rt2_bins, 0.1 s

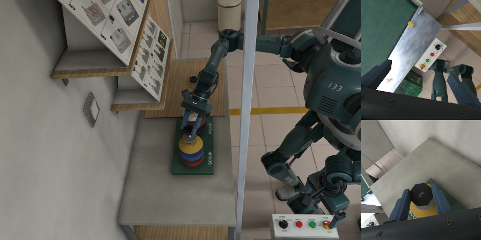R 615 -90 1018, 57 41 -71, 57 -82 -1, 40. L 349 361 1012, 0 0 -100, 0 -100 0, 110. Base. Camera 781 654 1906, -13 -66 -74, -94 31 -12

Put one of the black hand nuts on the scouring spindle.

0 128 128 126 128 128 128 185 128 128 128 128 128 128 0 128 128 128
